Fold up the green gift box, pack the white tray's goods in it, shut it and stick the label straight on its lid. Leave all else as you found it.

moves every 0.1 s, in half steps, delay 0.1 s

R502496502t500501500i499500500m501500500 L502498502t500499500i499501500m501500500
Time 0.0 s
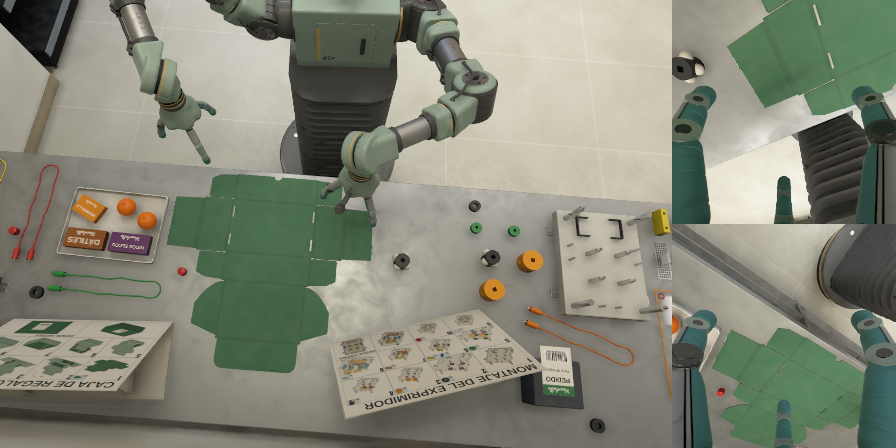C572 R411742387500600500600500498142t500418647i571541647m429541647e391663452 L516745347500600500400500502142t500582647i571459647m429459647e576691384

R502494502t500509500i492496500m508496500 L502494502t500491500i492505500m508505500
R502488502t500512500i490494500m510494500 L502488502t500488500i490506500m510506500
R504486503t500511500i491494500m509494500 L504486503t500489500i490505500m510506500
Rt500507499i491495499m509495499 Lt500492500i491505500m509505500
Rt500506500i491495500m509495500 Lt500494500i490505500m510506500
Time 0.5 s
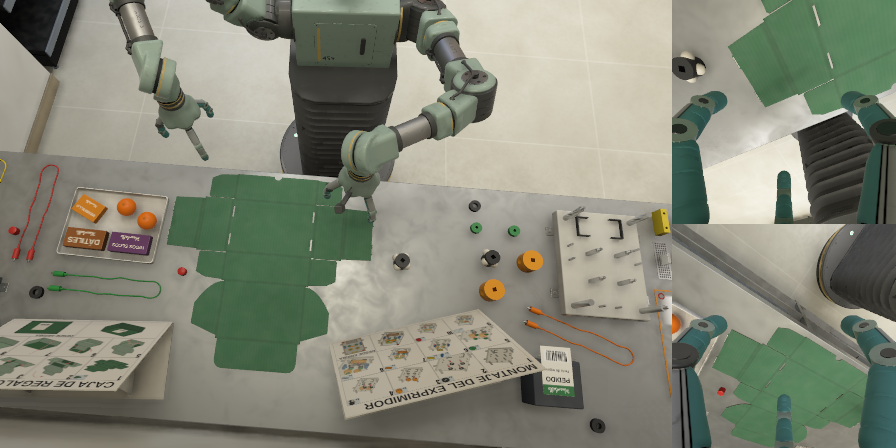C572 R411741387500600500600500498122t500431647i560534647m440534647e392662453 L516744347500600500400500502122t500569647i560465647m440466647e576690385

Rt500505500i491495500m509495500 L502498502t500495500i490506500m510505500
Rt500506500i490494500m510494500 Lt500495500i491506500m509505500
Rt500507500i492495500m508495500 Lt500493500i496502500m504502500
Rt500508500i496498500m504498500 Lt500492500i496502500m504502500
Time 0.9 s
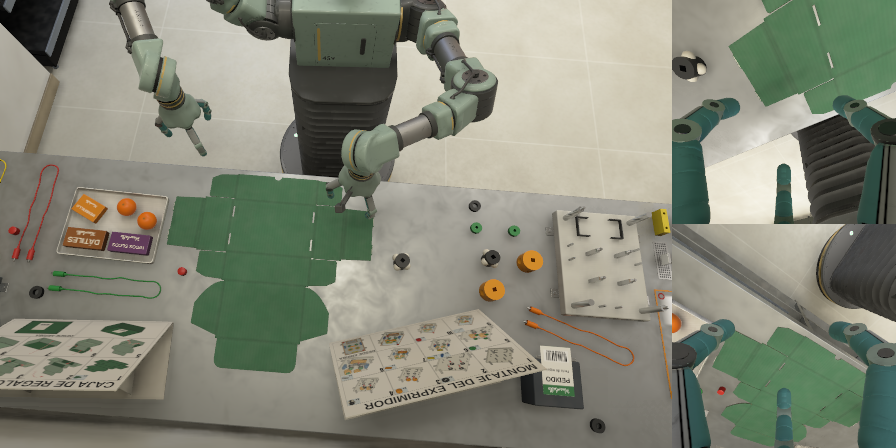C572 R411741387500600500600500498099t500438647i548528647m452528647e392662453 L516744347500600500400500501099t500562647i548472647m452472647e576690385

Rt500508500i497498500m503498500 Lt500492500i496502500m504502500
R503494505t500500501i495497499m505497499 L505496505t500500499i495503500m505503500
Rt500499500i499499500m501499500 Lt500501500i498501500m502501500
Rt500502500 Lt500498500
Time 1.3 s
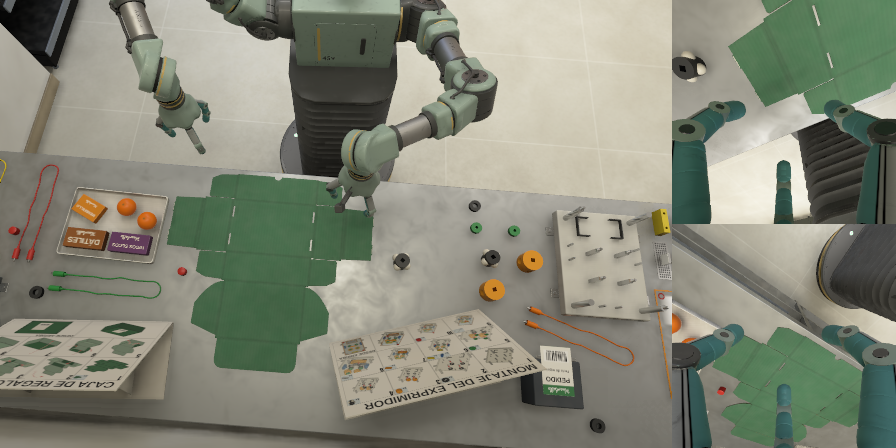C572 R411741387500600500600500498087t500444647i543525646m457525646e392662453 L516744347500600500400500502089t500556647i544474647m456474647e576690385

Rt500505499 Lt500495500
Rt500501500i498499500m502499500 Lt500498500i498501500m502502500
Rt500509499i486492498m514492498 Lt500490499i486508498m514508498
R502496502t500502500i500501500m500501500 L502496502t500498500i501500500m499500500
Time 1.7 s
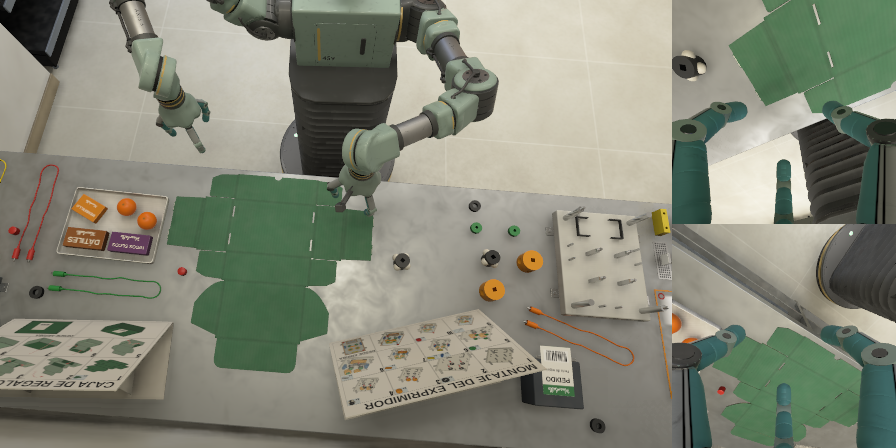C572 R411740388500600500600500498085t500447647i543524647m457524647e392662453 L517744347500600500400500502085t500552647i543475647m457475647e576690385

R502486502e501490494 L502486502i504498500m496498500e496492499
R502470502e501474494 L502470502e496476497
R504454503e501458494 L501454504t500502500e496460499
R504446503i502500500m498500500e501452494 L503446505e496452499
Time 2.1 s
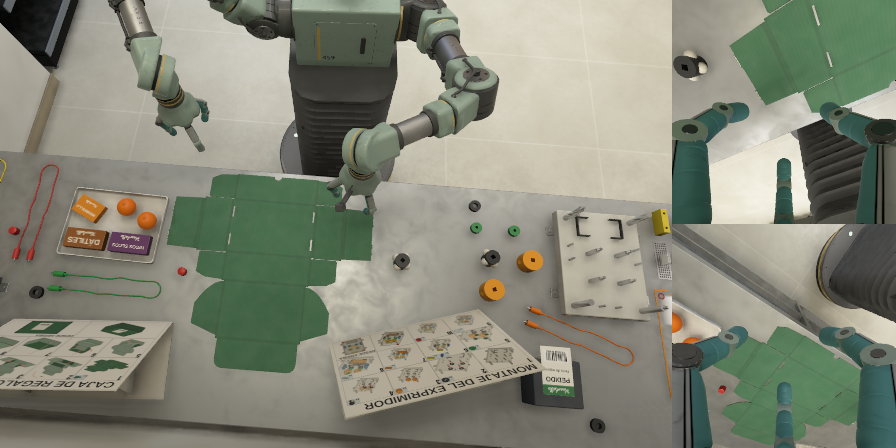C572 R411737387500600500600500498084t500450647i543525647m457525647e392658453 L517740347500600500400500501084t500550647i543475647m457475647e576685385

R504448503i501500500m499500500e502452492 L503450505e496454499
R502460502e500460492 L504462503e496464497
R502478502e500476492 L502480500
hold
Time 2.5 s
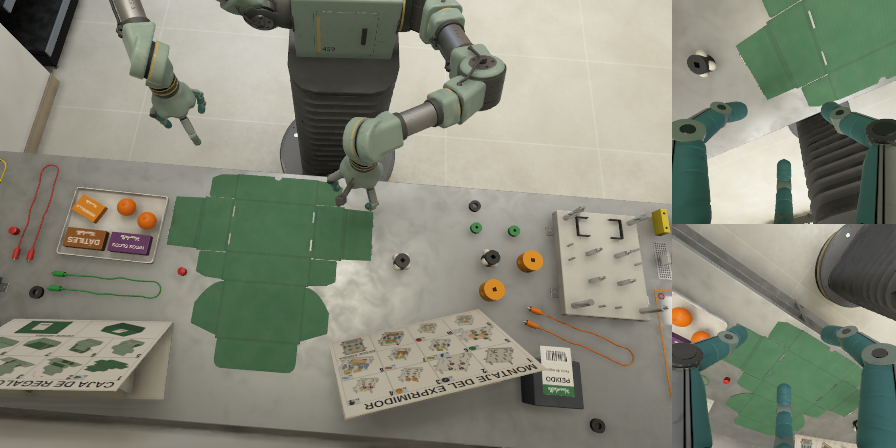C572 R411729388500600500600500498085t500450647i544525647m456525647e392650453 L517732347500600500400500502085t500551647i544475647m456475647e576678385

L502498502
hold
hold
hold
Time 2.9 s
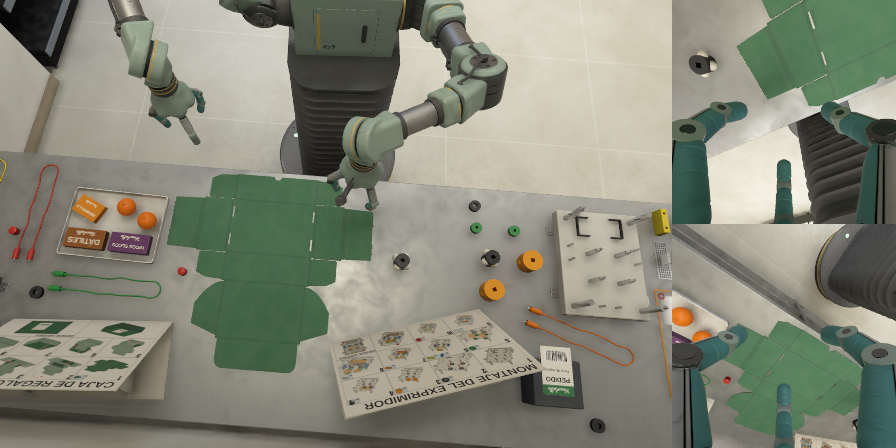C572 R411729387500600500600500498085t500450647i544525647m456525647e392650453 L516732347500600500400500502085t500551647i544475647m456475647e576678385

B499499499
B495490496
B489476491
B483464487
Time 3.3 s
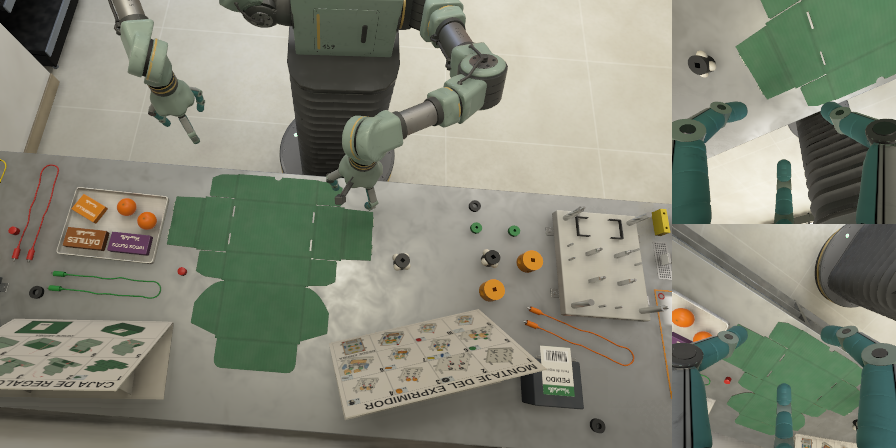C572 R409728389500600501600500497085t500450647i544525647m456525647e387650457 L515732348499600501400499502085t500551647i544475647m456475647e571678386

B480459484
B481462485
B487473489
B494488495
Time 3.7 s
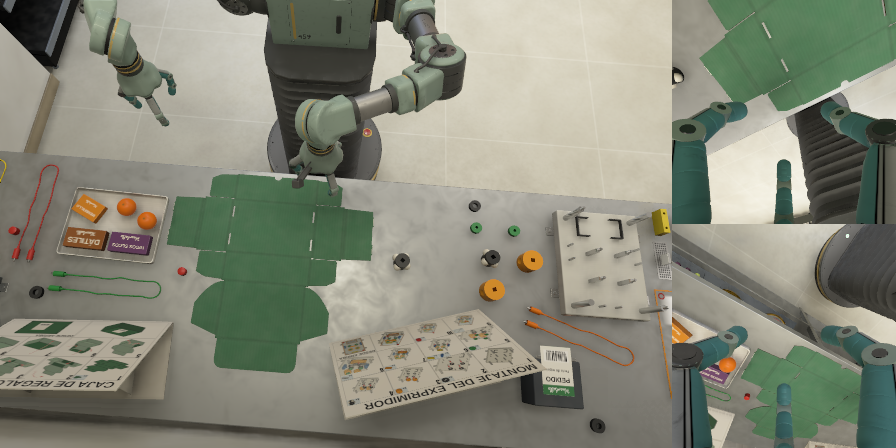C572 R385729404501600500600499493085t500450647i544525647m456525647e371650470 L488731358501600500400501507085t500551647i544475647m456475647e551678392

hold
hold
hold
hold
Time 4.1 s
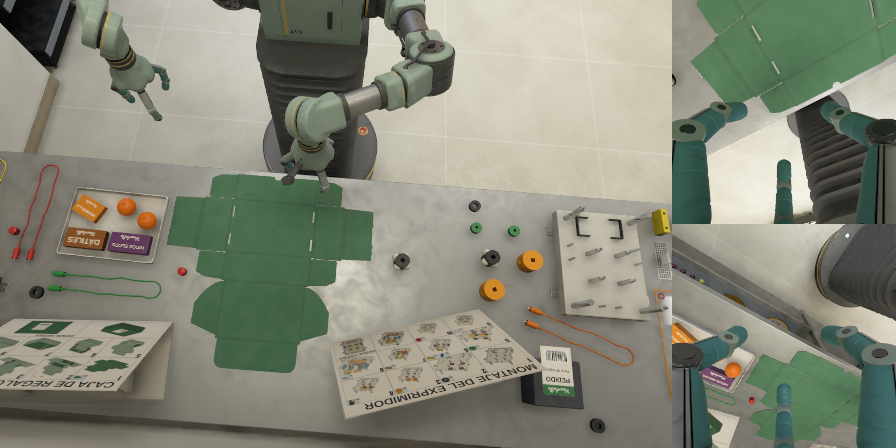C572 R388728403499600501600501493085t500450647i544525647m456525647e371650470 L492733356499600501400499507085t500551647i544475647m456475647e552678392

hold
hold
hold
hold
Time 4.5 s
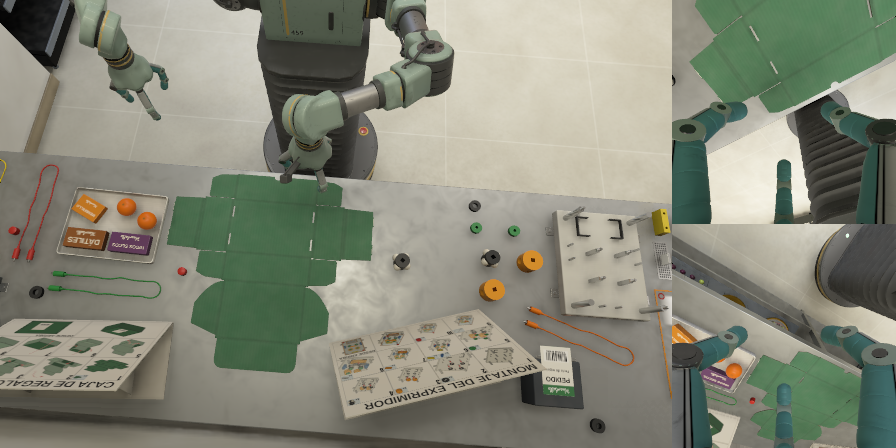C572 R385729405501600500600499492085t500450647i544525647m456525647e370650471 L488732358500600500400501507085t500551647i544475647m456475647e550678392

hold
hold
hold
L499496504
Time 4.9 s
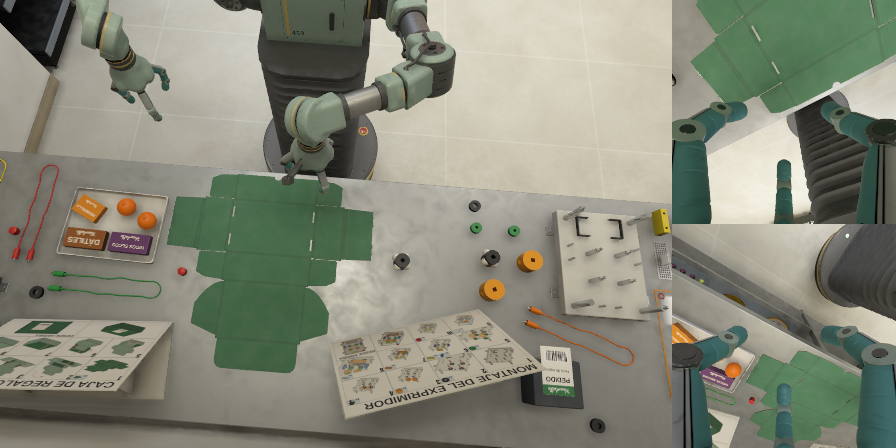C572 R386729404500600500600500493085t500450647i544525647m456525647e370650470 L489732357500600500400500507085t500551647i544475647m456475647e551678392

hold
L502500502500502502500
L498504502501506506500
L492506500502510509500e496506497
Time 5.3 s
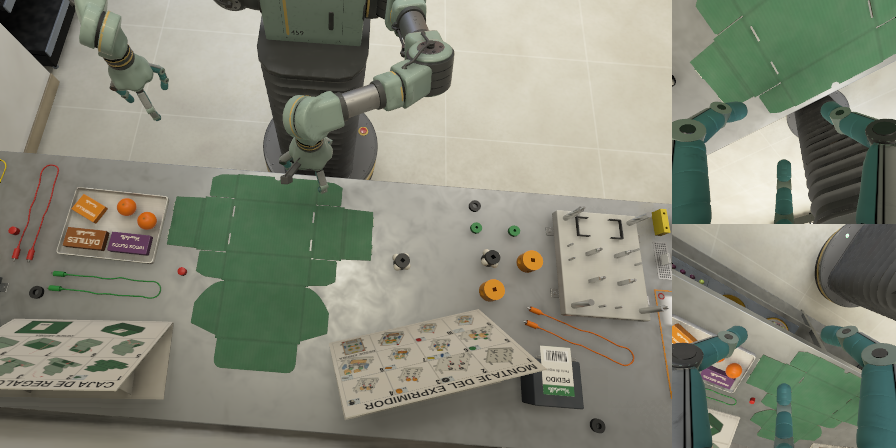C572 R385729404500600500600500493085t500450647i544525647m456525647e370650470 L489732358500600500400500508085t500551647i544475647m456475647e551678392

L486508499502514511500e496506497
L482510500504516513500e496508497
L477512502503518517500e499514494
L474514499502522521500e501516494
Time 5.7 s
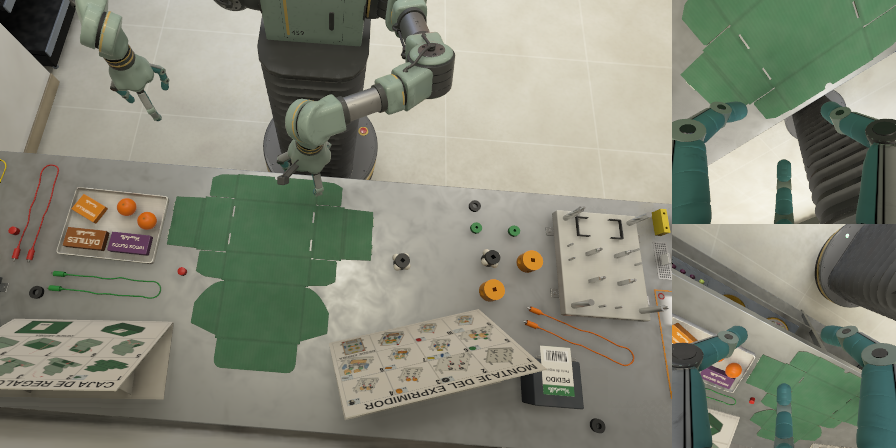C572 R386729404500600500600500493085t500450647i544525647m456525647e370650470 L485734357493600502402492517085t500551647i544475647m456475647e551680391

L468514498501524525500e501516494
L462514497500524529500e501518494
L458512496500526533500e504520493
L454512495499526536500e504522493
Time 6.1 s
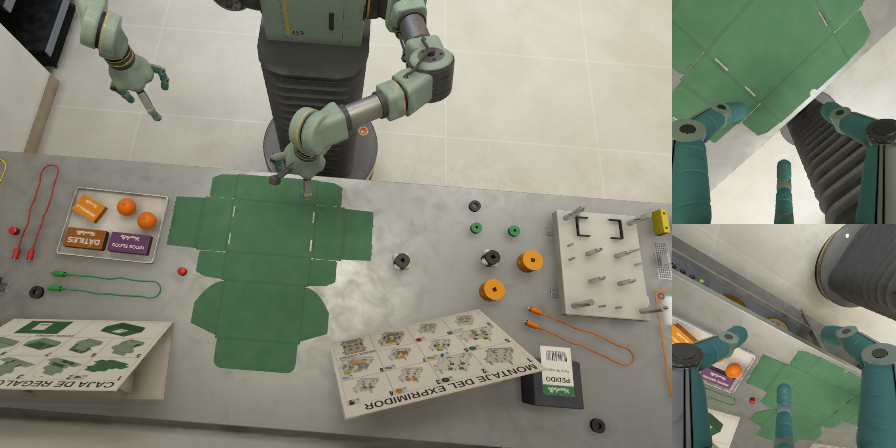C572 R386729404500600500600500493085t500450647i544525647m456525647e370650471 L478737357478597506408477531085t500551647i544475647m456475647e552682390

L451508492496524540500e505522493
L447506488493522544500e505524493
L446500483491520547500e506528491
L445496477486516548500e506530491
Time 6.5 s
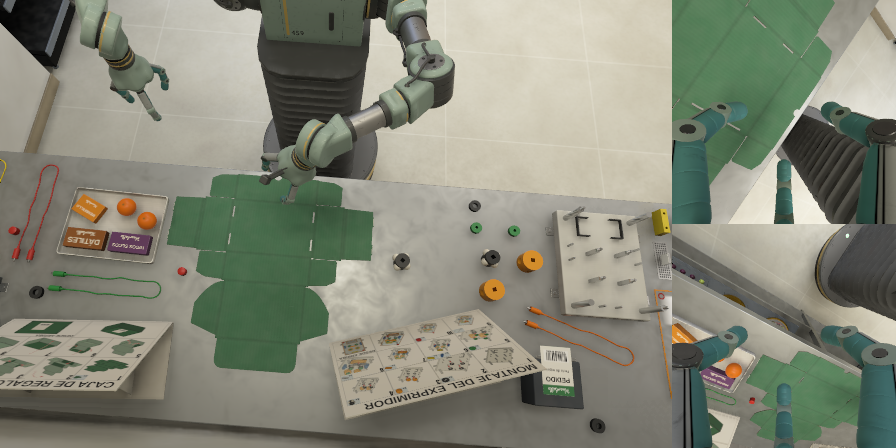C572 R386729404500600500600500493085t500450647i544525647m456525647e370650471 L468739354455589509422456545085t500551647i544475647m456475647e553686389

L447492469484512550500e505528493
L451488460480506551500e504530491
L457484451476500550500e508534491
L465480440472494550500e508536491
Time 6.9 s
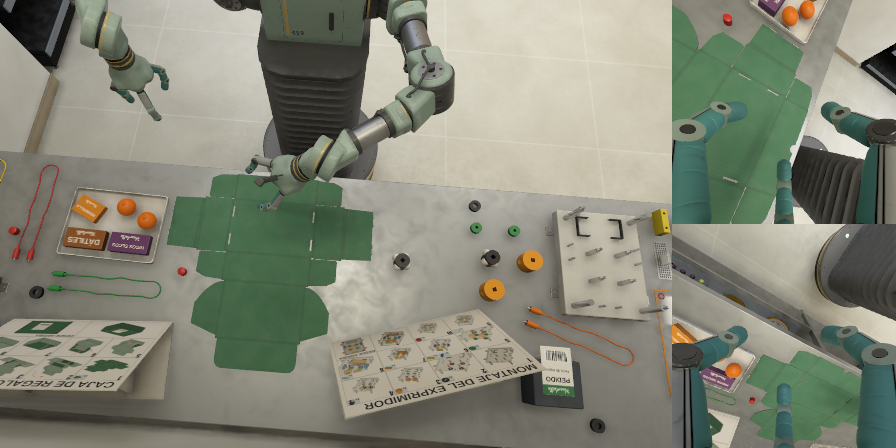C572 R386729404500600500600500493085t500450647i544525647m456525647e370650471 L457737348430571505442440556085t500551647i544475647m456475647e555690388

L475480428470486547500e506536491
L488480416469478543500e507536493
L502484405466470536500e507538493
L520490396466464530500e507540493
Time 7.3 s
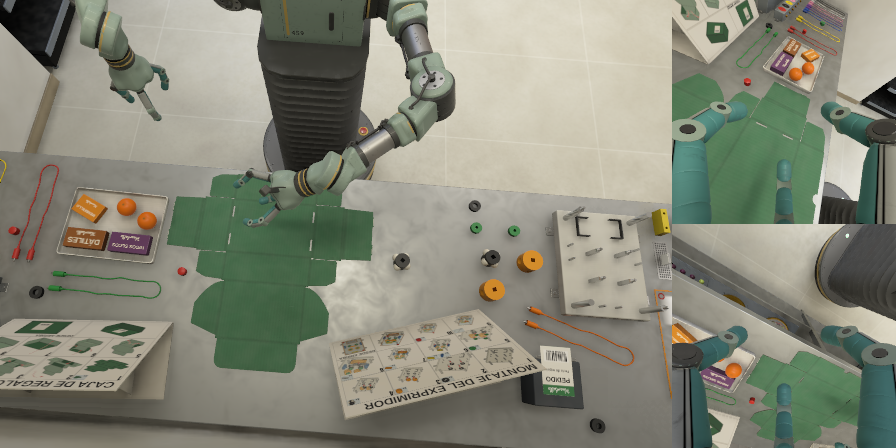C572 R386729404500600500600500493085t500450647i544525647m456525647e370650471 L452733333413548486455436563085t500551647i544475647m456475647e557696387

L538500389467456524500e509538496
L553510388468450516500e503534494
L560522393474446509500e497532495
L560532404481444502500e487532493
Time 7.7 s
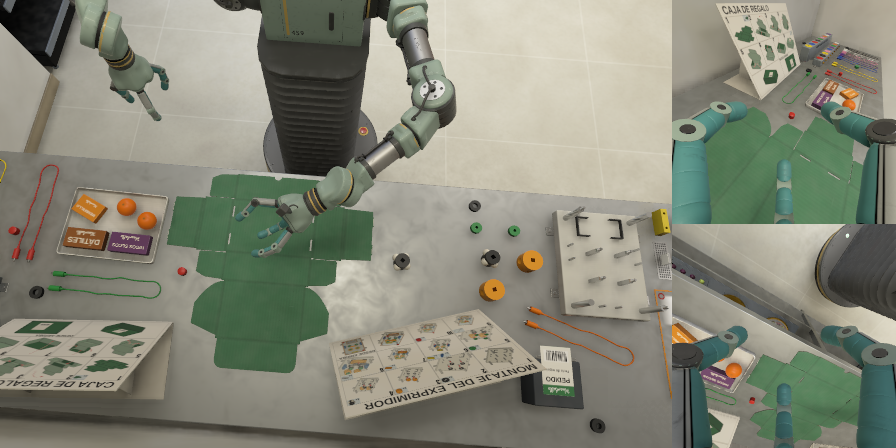C572 R386729404500600500600500493085t500450647i544525647m456525647e370650471 L458734312416530454446443561085t500551647i544475647m456475647e558702386

L557544417490444498500
L560556432498444491500
L564560443501446486500e471520494
L568554454503446482500e467514493
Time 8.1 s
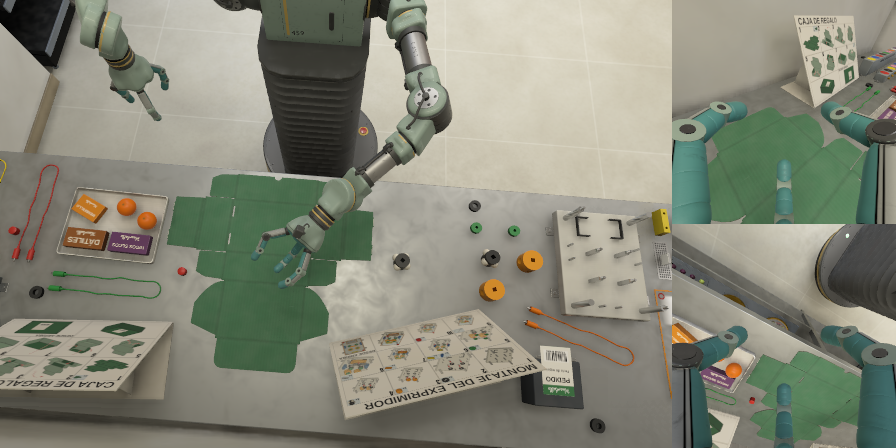C572 R386729404500600500600500493085t500450647i544525647m456525647e370650471 L470743295438528427426447542085t500551647i544475647m456475647e555705385

L565542468508446481500e466508495
L559524481508448481500e460492496
L554516494510450482500e460488498
L554512505510452480500e458486498
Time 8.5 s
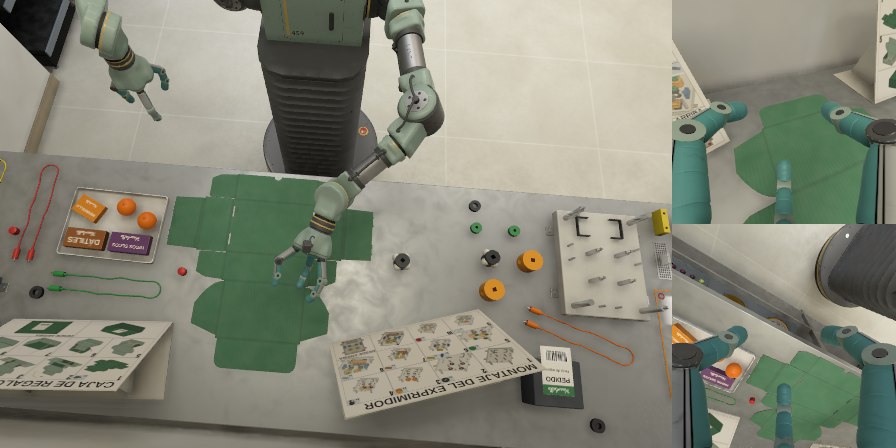C572 R386729404500600500600500493085t500450647i544525647m456525647e370650471 L482751289469537413411456513085t500551647i544475647m456475647e550705385

L559514512515452485500e467492500
L569508513521452496500e478494498
L579506511526448513500e496502499
L586506511529446528500e510508500
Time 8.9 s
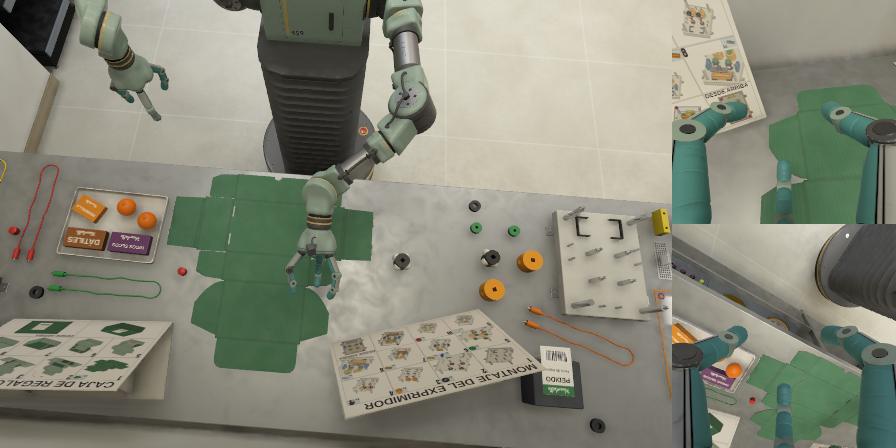C572 R385729404500600500600500493085t500450647i544525647m456525647e370650471 L494754290498548412409462481085t500551647i544475647m456475647e547703385

L583508514532446537500e518510502
L574510519531450541500e518510500
L563510523529456538500e518510500
L552510526528460536500e520510502
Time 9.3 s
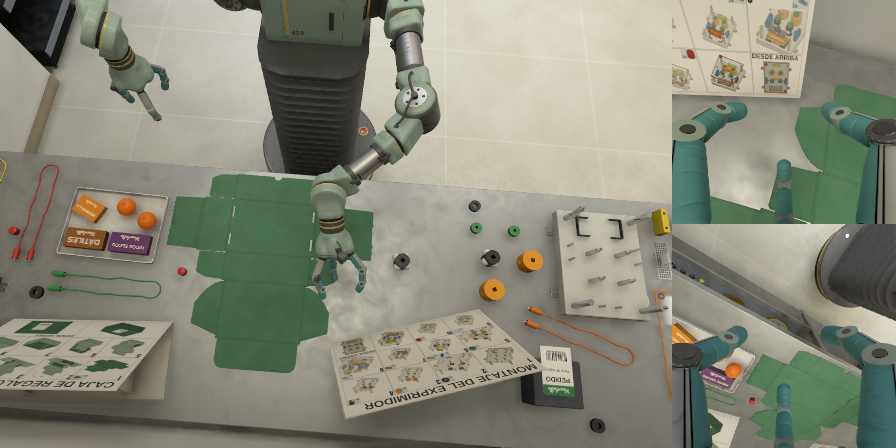C572 R386729404500600500600500493085t500450647i544525647m456525647e370650471 L508756292513566425432451446085t500551647i544475647m456475647e552704385

L543508529528464532500e516508503
L535506529527470530500e512508500
L530506526523474527500e510510500
L524504525520478524500e510510500
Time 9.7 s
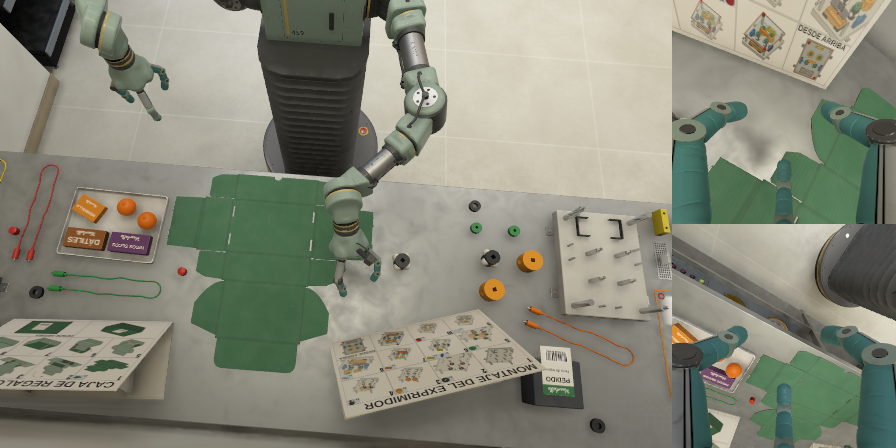C572 R386729404500600500600500493085t500450647i544525647m456525647e370650471 L516759297512580441456451425085t500551647i544475647m456475647e556705385

L520502524519482520500e506508499
L516500522517486518500e506506501
L513498519513488515500e504504501
L509498514510490510500e500506502
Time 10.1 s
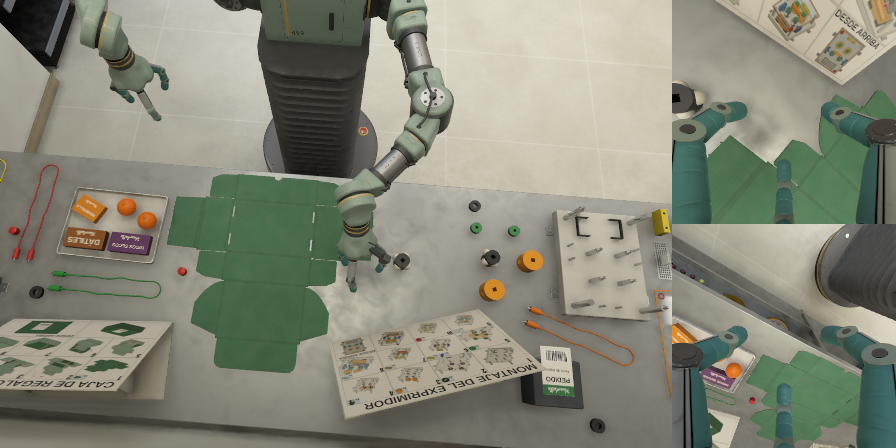C572 R386729404500600500600500493085t500450647i544525647m456525647e370650471 L519760301508587452471456415085t500551647i544475647m456475647e558706386

L506496509507494507500
L503498507
hold
hold
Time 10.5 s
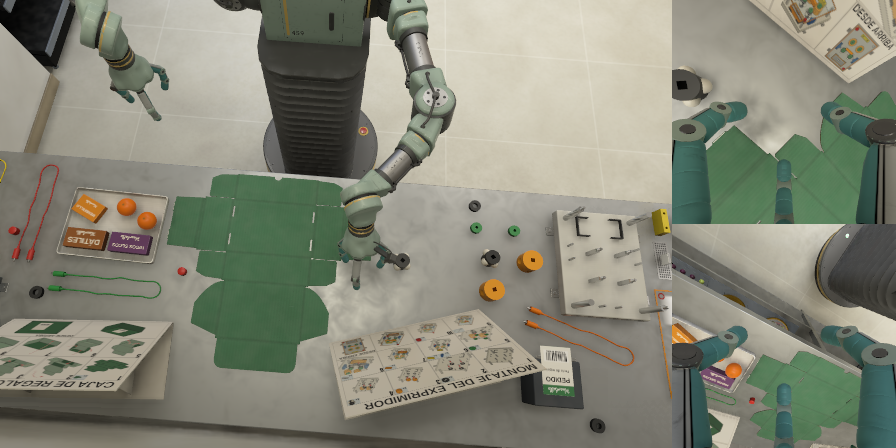C572 R386729404500600500600500493085t500450647i544525647m456525647e370650471 L519760303505590456476458412085t500551647i544475647m456475647e559706386

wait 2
R504498501498500498500
R502498498497498495500
R503496494494494491500e491508502
R502496492489492486500e486512508
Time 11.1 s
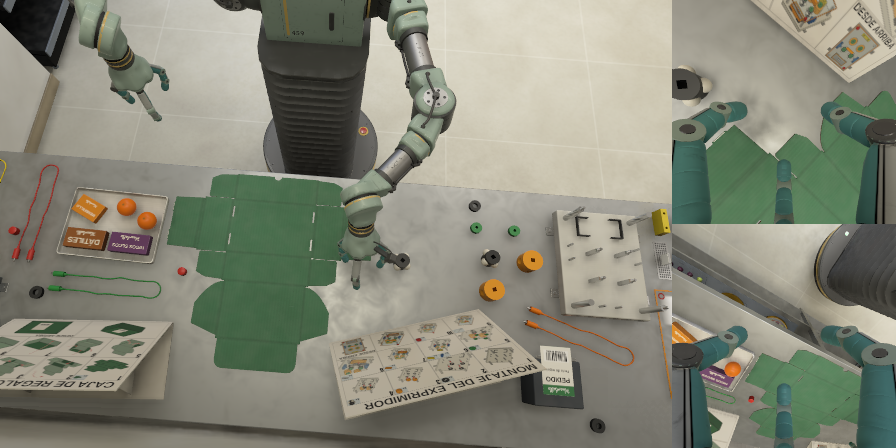C572 R386729403503600498600497494085t500450647i544525647m456525647e369651471 L519760303505590456476458412085t500551647i544475647m456475647e559706386

R502496488483490480500e481518513
R501494484478488475500e474526517
R500492478475486473500e469532521
R500490471469484471500e465540524
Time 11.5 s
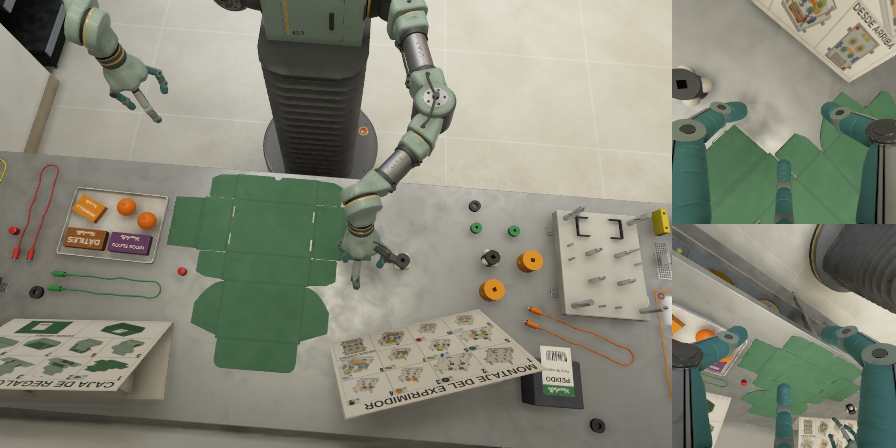C572 R386728400518597487598482503085t500450647i544525647m456525647e365655476 L519760303505590456476458412085t500551647i544475647m456475647e559706386

R497486465461484470500e462548525
R492482460455484469500e460556529
R487478455447486467500e457562530
R478474447441488468500e456572528
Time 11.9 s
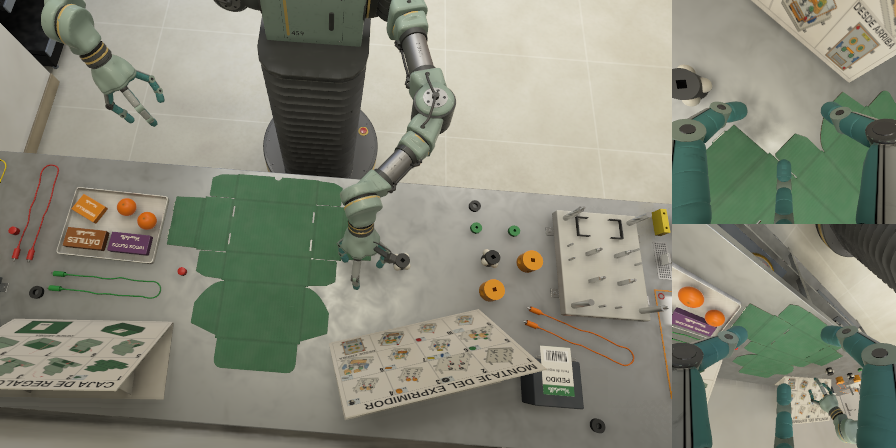C572 R385726391539585465592466520085t500450647i544525647m456525647e357665482 L519760303505590456476458412085t500551647i544475647m456475647e559706386

R471470441434492471500e454582526
R459468437432498474500e455592520
R448468435429504478500e458598516
R434472432426512481500e462608509 L504498503
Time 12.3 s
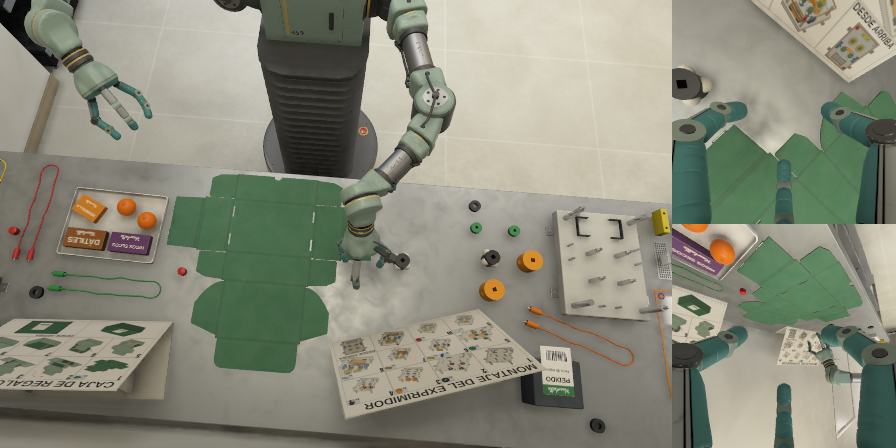C572 R378719379553556436585464538085t500450647i544525647m456525647e349681487 L519760303505590456476458412085t500551647i544475647m456475647e559706386

R422478430427520486500e467614502
R412488428431530488500e472622488
R408502427438538492500e478626477
R409518425448544494500
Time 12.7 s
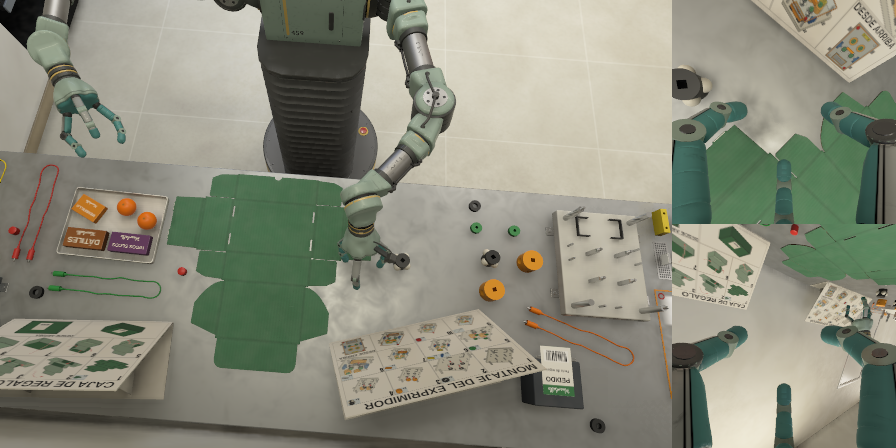C572 R362716364543517411589474538085t500450647i544525647m456525647e344702487 L519760303506590456476458412085t500551647i544475647m456475647e559706386

R418534421460546494500
R435546416473546493500e503616435
R458556410485542493500e511604423
R486560404497534493500
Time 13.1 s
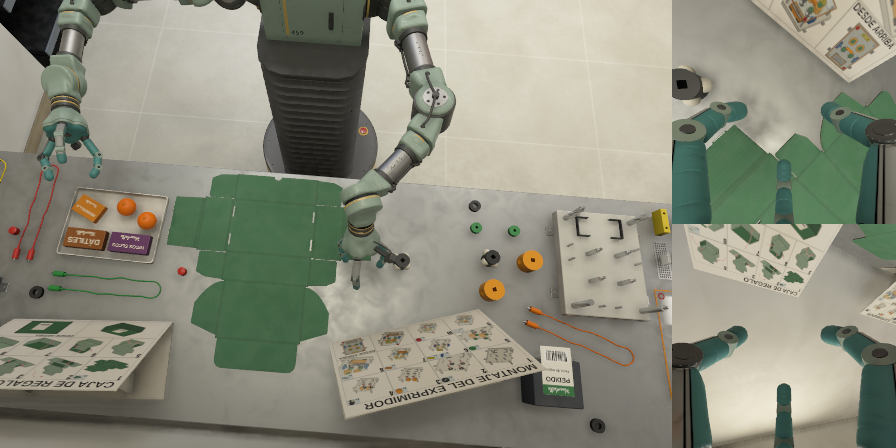C572 R347724348516498401596476516085t500450647i544525647m456525647e344722477 L519760303506590456476458412085t500551647i544475647m456475647e559706386

R516562397507526497500
R544558392514518501500e533552384
R573552390519512506500e540538379
R599546389526502511500e547520373
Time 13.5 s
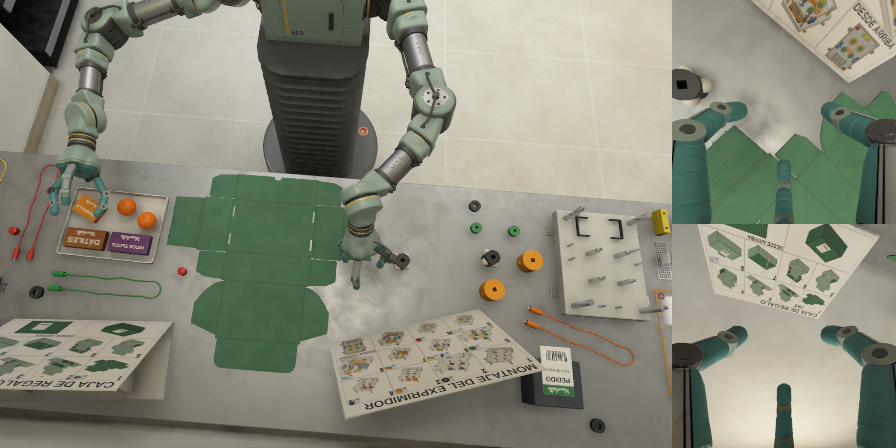C572 R352736328503504400597475502085t500450647i544525647m456525647e349733458 L519760303506590456476458412085t500551647i544475647m456475647e559706386

R621540393533494521500e554502370
R633534402536486534500e560480371
R636534419540480547500e565470376
R622532438541474559500e564458392
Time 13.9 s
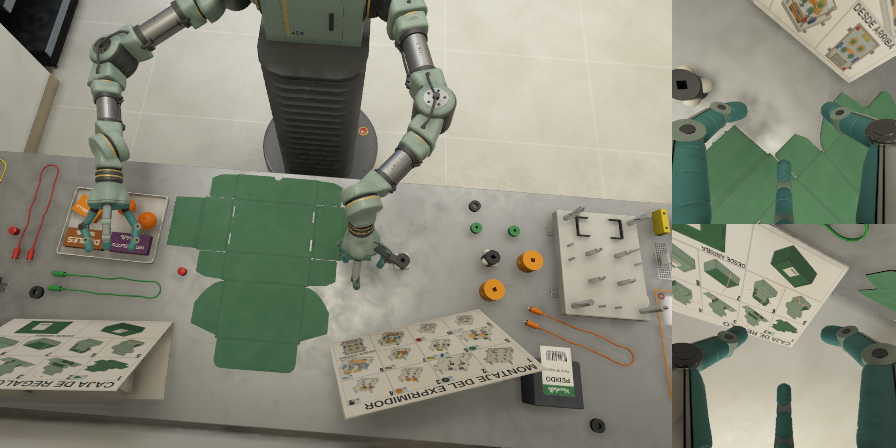C572 R375744309507527404600493505085t500450647i544525647m456525647e359731435 L520760303506590456476458412085t500551647i544475647m456475647e559706386

R600532458540470567500e560456410
R576532476537468570500e555456425
R557532491535466570500e554466433
R543530500534462568500e550468443
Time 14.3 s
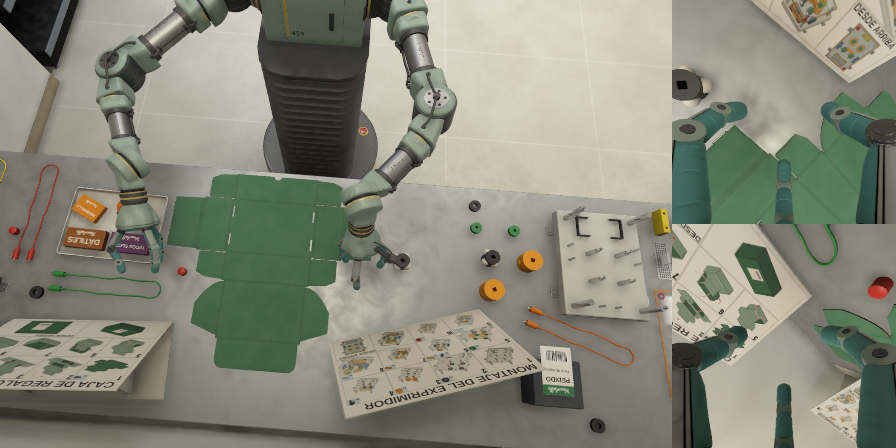C572 R390752303508553416591531528085t500450647i544525647m456525647e368724421 L520760303506590456476458412085t500551647i544475647m456475647e559706386

R531528506532460565500e546468450
R522524511530460563500
R515518515529460559500
R511514516528460554500
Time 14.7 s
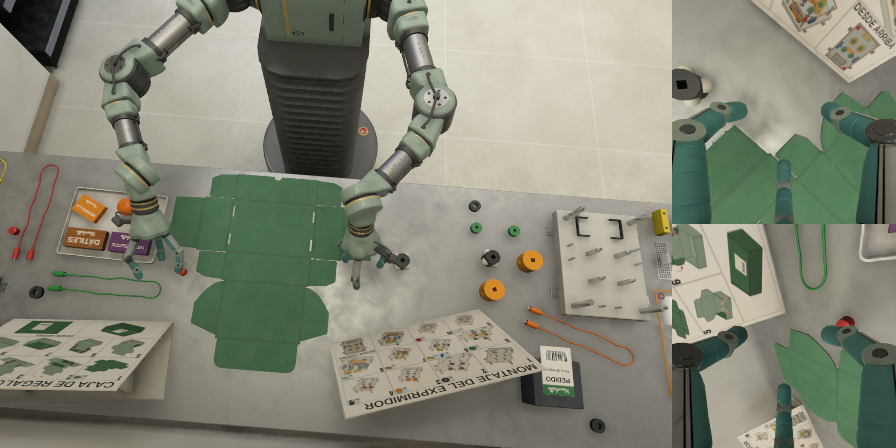C572 R394758304502571430563554556085t500450647i544525647m456525647e375718414 L519760303506590456476458412085t500551647i544475647m456475647e559706386

R506510520527460548500
R506508520526462544500e536476470
R504502519525462540500e536474474 Le490502498
R502500519524466535500e536478474
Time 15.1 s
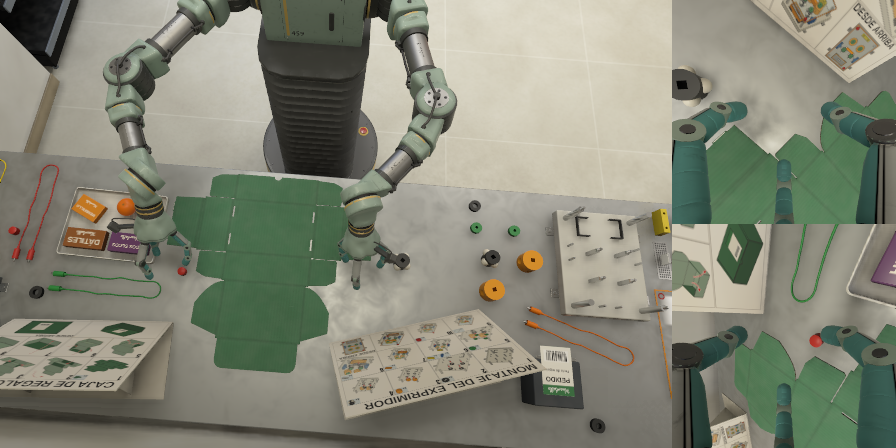C572 R395760307496582443529556578085t500450647i544525647m456525647e380713410 L519760303505590456476458412085t500551647i544475647m456475647e559705386

R502498519521468531500e531482479
R501496516517472528500
R501494516516474523500
R501494515515478519500
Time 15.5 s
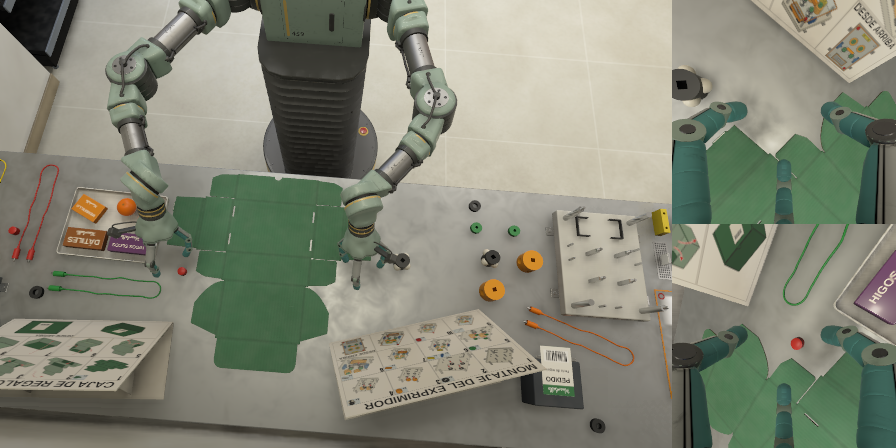C572 R395760310491587452504549587085t500450647i544525647m456525647e383710408 L520760303505590456476458412085t500551647i544475647m456475647e559705386

R502494513511482514500
R502494511510486512500
R502494509506490509500
R501494506505494505500
